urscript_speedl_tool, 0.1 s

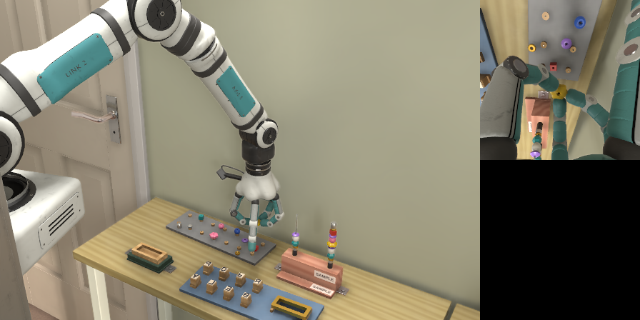R 43 752 1166, 0 100 1, 99 0 17, 16, tips 0 -16 132, 105 -34 136, 9 13 132, -10 13 132, -98 -32 140. Base. Camera 832, 0 44 90, 100 0 0

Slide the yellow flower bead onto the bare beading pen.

speedl(in_tool([-0.141, 0.081, -0.201, -0.04, -0.07, -0.49]), a=5)
rq_move(253)
set_thumb([0.000, 0.000, 0.000])
set_index([0.000, 0.000, 0.000])
set_middle([0.000, 0.000, 0.000])
set_ring([0.000, 0.000, 0.000])
set_little([0.000, 0.000, 0.000])
set_base([0.000, 0.000, 0.00])
